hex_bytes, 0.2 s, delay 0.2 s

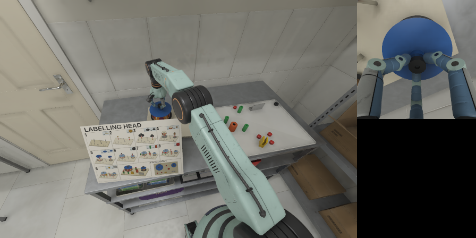R -113 600 621, 1 100 0, -54 0 84, 24, tips 0 -19 146, 19 10 146, -17 9 146. Base. Head -12 50. Camera 1564, 0 76 65, 100 0 0

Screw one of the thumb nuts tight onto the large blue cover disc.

80B7FB7FC7F7803D46EF5800800800800800800800800800800800800800800
